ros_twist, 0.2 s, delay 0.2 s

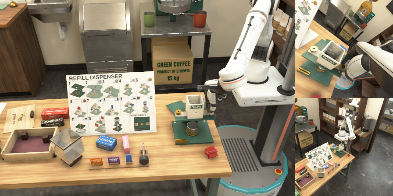R 398 345 153, 1 0 -100, 0 -100 0, 9, tips 20 44 177, 22 87 178, 9 63 107, -13 58 96, -30 56 85. Base. Camera 705 1273 940, -2 -80 -61, -100 5 -3

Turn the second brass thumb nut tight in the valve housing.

twist: {linear: {x: 0.000, y: 0.000, z: 0.000}, angular: {x: 0.00, y: 0.00, z: 0.00}}
gripper: {position: 0.014}
thumb: {thumb_x: -0.061, thumb_y: 0.009, thumb_z: 0.000}
index: {index_x: 0.057, index_y: -0.010, index_z: 0.000}
middle: {middle_x: 0.000, middle_y: 0.000, middle_z: 0.000}
ring: {ring_x: 0.000, ring_y: 0.000, ring_z: 0.000}
little: {little_x: 0.000, little_y: 0.000, little_z: 0.000}
cmd_vel: {linear: {x: 0.000, y: 0.000}, angular: {z: 0.00}}
